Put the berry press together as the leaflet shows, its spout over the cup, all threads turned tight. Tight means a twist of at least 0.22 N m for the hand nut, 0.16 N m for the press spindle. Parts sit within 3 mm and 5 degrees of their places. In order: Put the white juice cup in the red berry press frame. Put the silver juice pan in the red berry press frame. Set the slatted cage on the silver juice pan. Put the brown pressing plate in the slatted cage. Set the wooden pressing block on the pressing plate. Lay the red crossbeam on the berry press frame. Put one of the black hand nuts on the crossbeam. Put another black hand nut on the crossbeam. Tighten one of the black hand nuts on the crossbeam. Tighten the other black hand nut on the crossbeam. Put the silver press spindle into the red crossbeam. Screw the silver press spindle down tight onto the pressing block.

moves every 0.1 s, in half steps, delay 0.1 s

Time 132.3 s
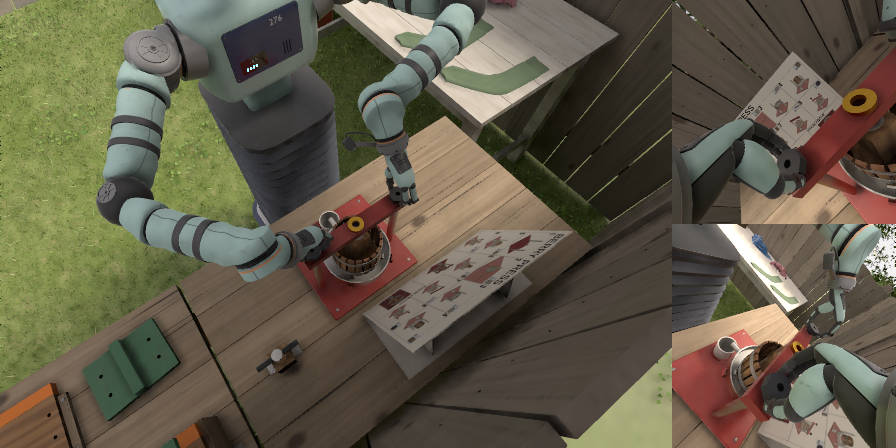C564 R475681319499600500583501556030t511518604i518561605m503561605e393644332 L522681352500600501454499589031t513482604i518438605m503439605e555625431

R498496504500610498500t503515496i499491498m500495499 L500498504500604500500t499487497i500509498m500505499
R498496504500608498500t503512498i499493499m500496499 L500498504498604502500t499491498i500507499m500504499
R498496504500608498500t503509498i499494499 L502498504498604502500t499493499i499506499m500504499
R500498504500608500500t503508499i499494499m500496499 L502498502500604500500t500492499i499507499
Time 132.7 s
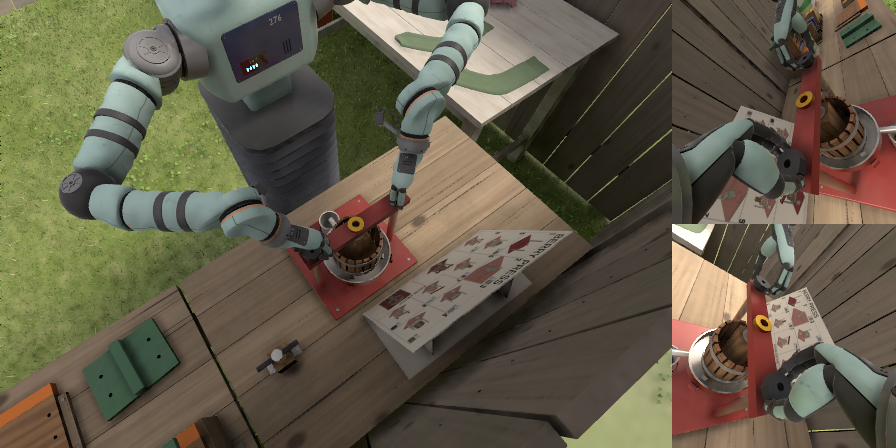C564 R475681319499600500597501477031t512518604i518562605m503562605e380639333 L522681353500600501531499595032t513482604i518437605m503438605e561632441

R500496504500608500500 L502498502500604500500t500486497i499511498m500506498
R500496504500610498500t503510498i499492499m500495499 L500498502500598502500t500479495i500515497m500508498
R500498504498610498500t502513497i499490498m500494499 L500498502498562502500t500479494i500516496
R500496504498602500500i500489498 L500496502498522502500
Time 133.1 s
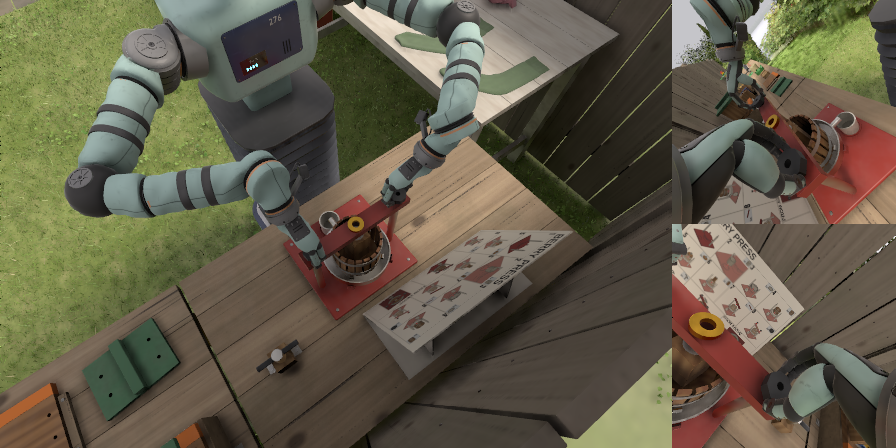C564 R475681320500600501549501413032t513518604i518563605m503562605e387634332 L522681353500600500586499551032t513483604i518438605m503439605e557639435

R500494504498564500500t502514497 Li499514497
Rt502513497 Lt499481495i499513497
R500496502498504500500i499491498 Lt499483495i499512497m500507498
Rt502512498 Lt499484496m500506498
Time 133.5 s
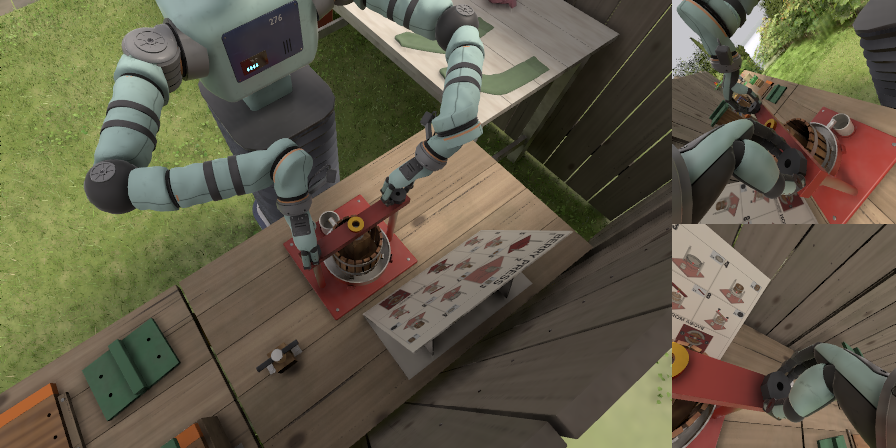C564 R475681320500600500513500401031t513518604i518562605m503561606e398630331 L522681353500600500588500547032t513482604i518438605m503438605e556640433

Rt502511498i499492499m501496499 Lt499485497i500511498
Rt501508498i499494499m501497499 L500498502500502500500t499489498i500508499m500504499
R500496502500504500500t501503500i500498500m500499500 L500498502500504500500t500496500i500503500m500501500
R500496502500500500500t500499500i500501500m499500500 L500498502500498500500t500501500i500499500m500499500
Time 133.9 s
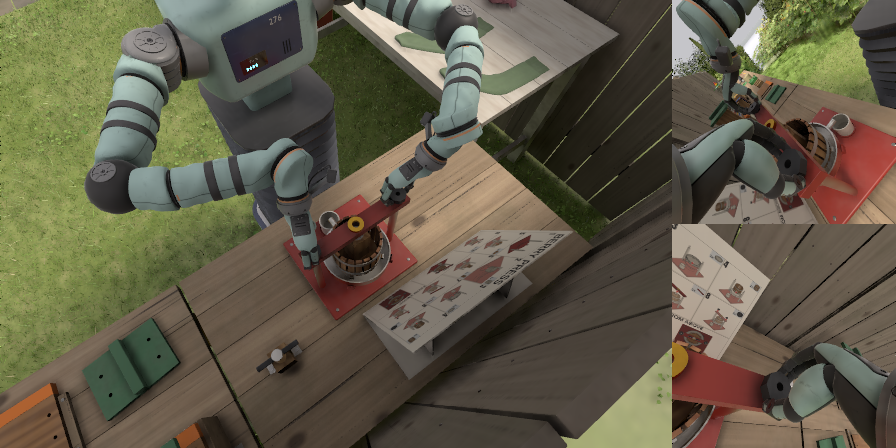C564 R475681319500600500513500401032t513517604i518562605m503561606e398630331 L522681353500600500589500546032t513483604i518438605m503438605e555640433

R500496504500464500500i500502500m500501500 L502498502500458500500i500499500m500499500
R498498504502426500500t500499500i500502500m500502500 L502498502500416500500t500501500i500498500m500498500
R498498504500408500500t500498500i500502500m500503500 L498496504500398500500t500502500i500498500m500497500
R498496502500404500500t500495500i500505500m500506500 L496494504500394500500t500505500i500496500m500495500
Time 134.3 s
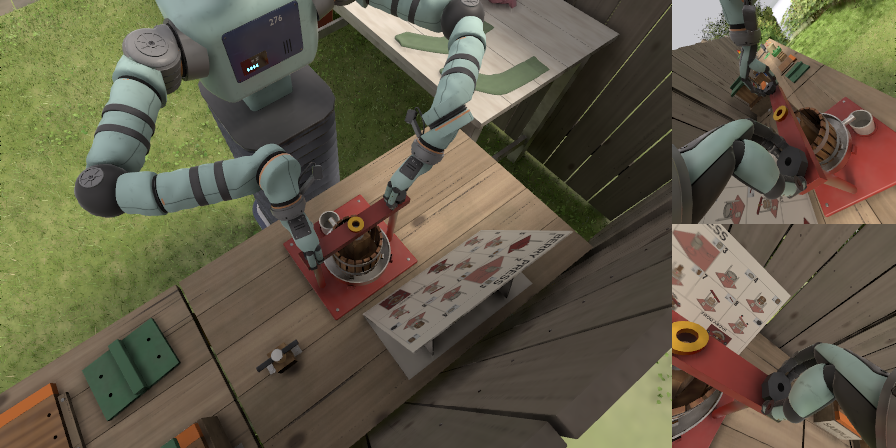C564 R475681320500600501547501412036t513515605i518565606m503563606e391633331 L523681352500600501562499578036t513485605i518435606m503437605e559638438

R496496502500404500500m501505500 L496496504498394500500t500505500i500496500
R498498500500406498500t500497500i500502500m501503500 L498498502498394500500t500503500
R500498498500406498500 L500496500498392500500i500499500
R500496500502406498500 L500496498498392500500i500501500
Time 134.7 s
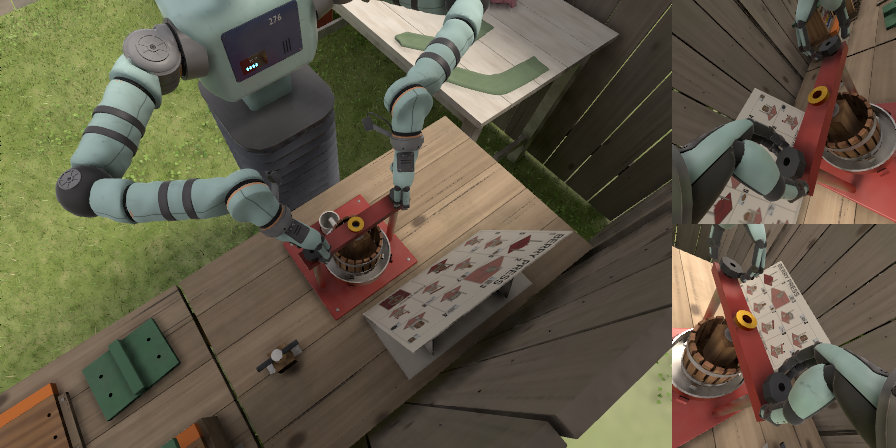C564 R475681320499600500594501465045t512511605i518568606m503568606e380637333 L522681353500600501487499599045t513489605i518431606m503432605e560628439

R500496500502404500500 L500496500500392500500
R500498502500404500500 L500496502500392500500t500497500i500503500m500503500e437456423
R500498504500406498500 L500496502500392498500t500495500i500505500m500505500
R500496504500406498500t500504500i500497500m500496500 L500496502502400498500t500495500i500505500
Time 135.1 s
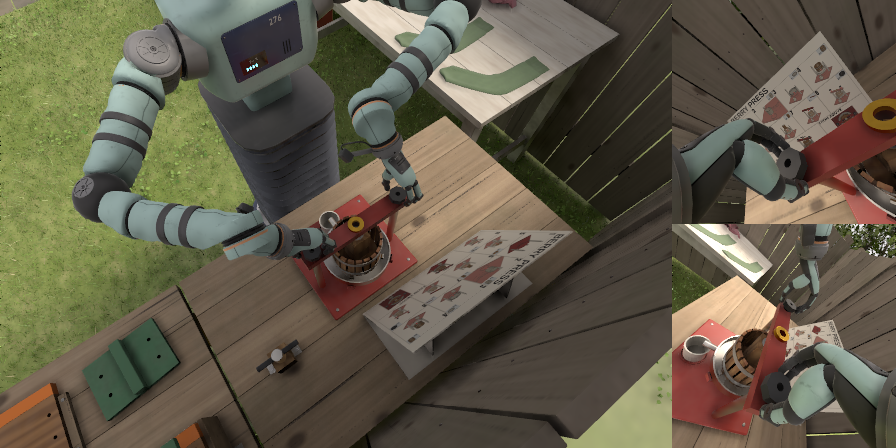C564 R475681319500600500590500544045t512511605i518568606m503568606e388642332 L522681352499600499413500550040t513487605i518434606m503435605e546617422

R500496504498404500500t500506500i500495500m500494500 L498494502502436498500t500495500i500506500m500505500
R501496506498410500500i500495500m500494500 L498494504500474500500t500499500i500502500m501500500
R503496506500442500500t500505500i500494500m500495500 Lt501484497i500511498m501505499
R503496506498476502500t501509499i500494499m500496499 L501498506502510500500t503470490i499521494m501511497
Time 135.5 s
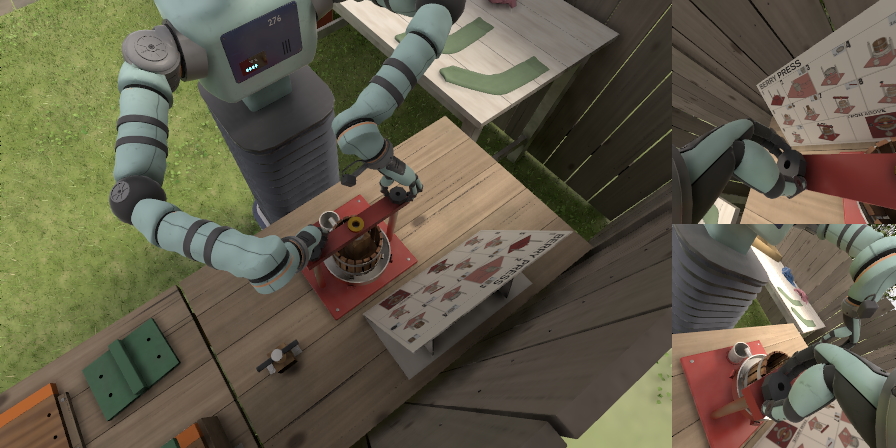C564 R475681319501600501551499586035t513516605i518564606m503563606e401643332 L522681352500600499402500522035t513485605i518437606m503437605e540614417

R499494506498496502500t502522494i499486497m500493497 L498498504502548500500t504464486i499524492m500512496
R496496504498512500500t502523493 L498498504500586500500t502469489i499520493m500509497
R498496504500544500500t502523493i500486496m501492497 L500498504500602500500t502472491i500520494m500510497
R501496506500578502500t503521494m501492498 L500498504500606500500t501478494i500516496m500508498
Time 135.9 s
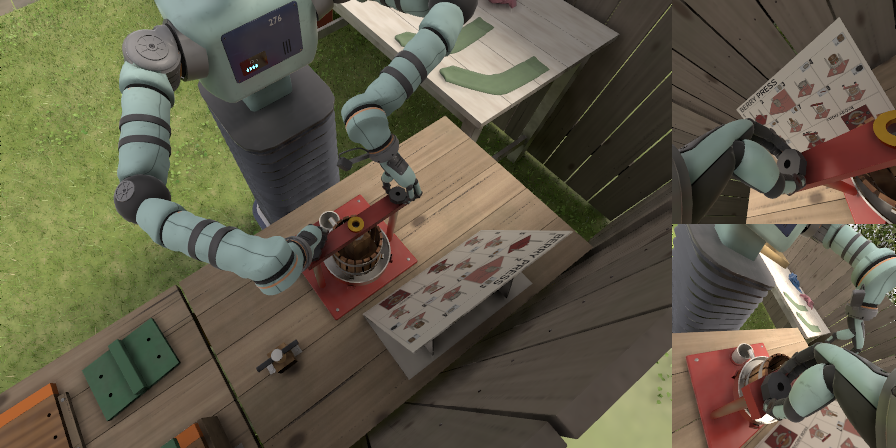C564 R475681319500600500554500584031t512518604i518562605m503561605e403642332 L522681352500600501422500562031t513482604i517439605m503439605e547618423

R498496504500592500500t503520495i499487497 L500498504500606500500t500484496i500512497m500506499
R498496504500594498500t504518496i499489498m500494499 L500498504498606502500t500488497i499509498m500504499
R498496502500596500500t504515497i499492499m500495499 L500498504498606502500t499491498i500507498m500504499
R498496504500596500500t504512498i499493499m500496499 L500498504500606500500t499493499i500506499m500503499
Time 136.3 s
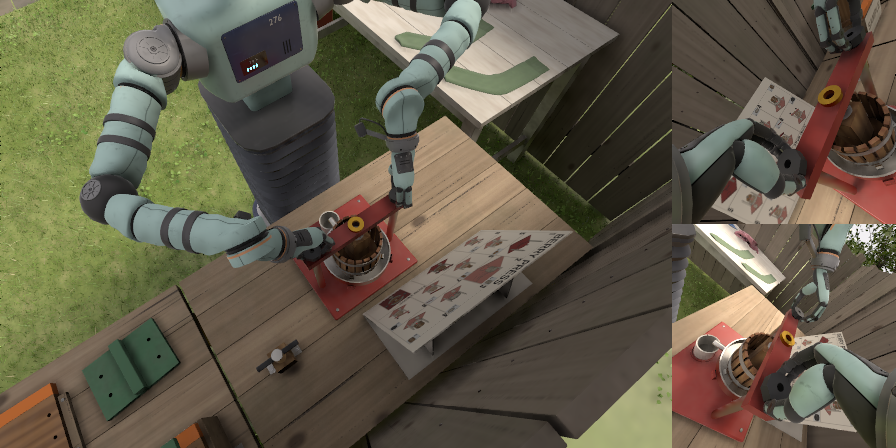C564 R475681319499600500595501532031t511518604i518561605m503561605e387642332 L522681353500600501490499600032t513483604i517438605m503438605e559627437

R498496504500594498500t503509498i499494499 L502498504500606500500t499492499i500508499
R498496504500594498500t502507499i499495499m500497499 L502498502500606502500t499487498i500511498m501506499
R498496504500594500500t502506499i500496499 L502498502500606502500t500481495i499515496m501508498
R500496504500594500500t502507499i500494499 L500498502498600502500t499486497i499511498m500506499
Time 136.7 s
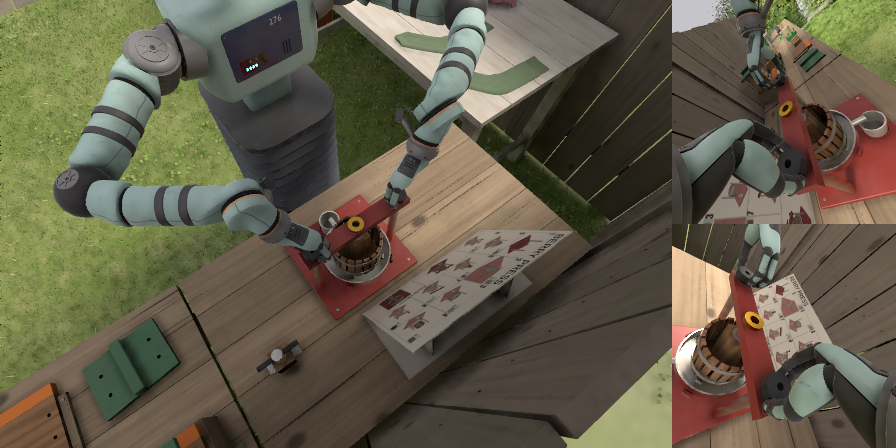C564 R475681319499600501593501462032t512518604i518563606m503562605e380636333 L522681353501600501565498576032t514483605i518438606m504438605e560634440

R500496504498596500500t502511498i500491498m500494499 L500498502498564502500t500496499i500503499m500502499
R500496504498596498500t502515497i499489498 L500496502500520502500t500501500i500499500m499499500
R500496504498596498500i499488498m501494499 L500498504500464500500t500501500i500498500m500498500
R500496504498590500500t502511498i499492499m501496499 L500498504500416500500t499502500i500498500m500497500
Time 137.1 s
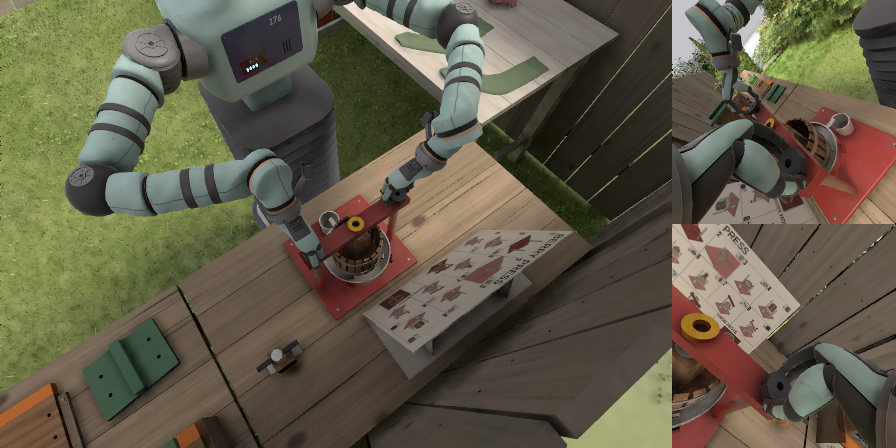C564 R475681319500600501536501407031t513518604i518562605m503561605e392631331 L522681352501600500582499557035t514484605i518437605m503437605e557638435

R500496504498558500500t501504500i500498500m500499500 L500496504500398500500t500502500i500497500m500497500
R500496504498518500500t500499500i500501500m500501500 L498496502500396500500t500505500i500495500m500495500
R498496504500468500500i500502500m500502500 L496496502498396502500m500497500
R498496502502426500500t501498500i500502500m500502500 L496496500498396502500t499503500i500498500
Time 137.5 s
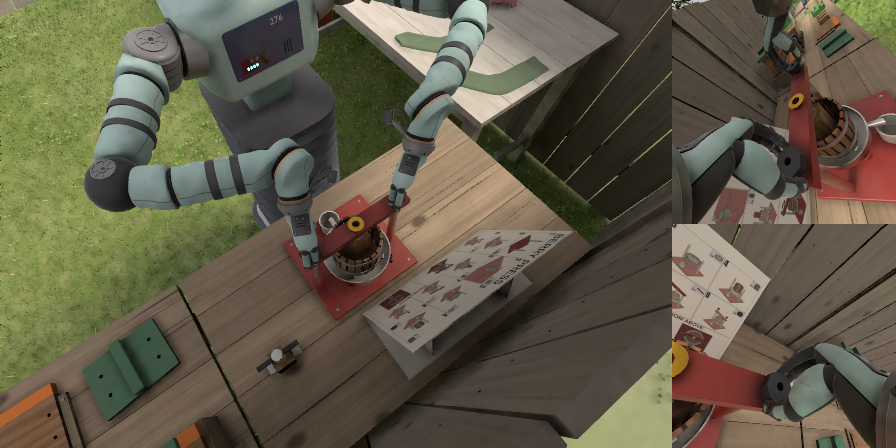C564 R475681320500600500517500401034t512516605i518563606m503562606e398629331 L523681353501600501528499596042t514487605i518432605m503433605e560630441

R498496502500410498500t501497500i500502500m500502500 L496494500498396500500i500501500
R498498502500406498500t500495500i500505500m500505500 L498496500500394498500i500501500
R500498502500406500500 L500496500500394498500
R500496500500406500500i500502500m500503500 L502496500500394500500t500497500i500503500m500503500
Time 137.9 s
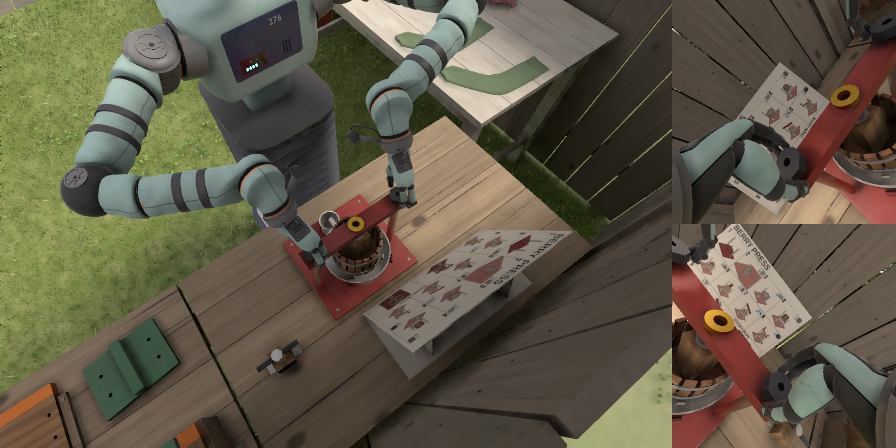C564 R475681320499600500575501434041t513513605i518568606m503567606e385634332 L522681353499600500451499587045t513489605i518432605m503432605e556623434

R500496500500406498500i500499500 L502496500500394500500t500495500i500505500m500505500
R500496502502406498500 L500496502502400498500i500505500m500505500
R498496502502406498500 L498496502502434498500t500495500i500505500m500505500
R500498502500406498500 L498496502500474498500t500499500i500501500m500501500
